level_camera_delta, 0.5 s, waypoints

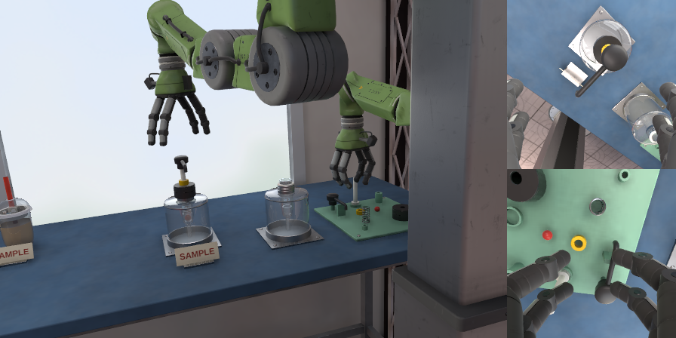R 257 322 1109, 0 100 -1, -89 0 -45, 39, tips 19 -27 147, 18 28 147, -18 27 146, -18 -27 146. L -183 138 965, 1 100 0, 55 0 83, 126, tips 18 74 147, 18 -74 147, -18 -74 147, -18 74 147. Base. Camera 424, -2 24 97, 100 7 0

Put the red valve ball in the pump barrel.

R564536526501493500501t500500500i500500500m500500500r500500501 L500500500 B500500500
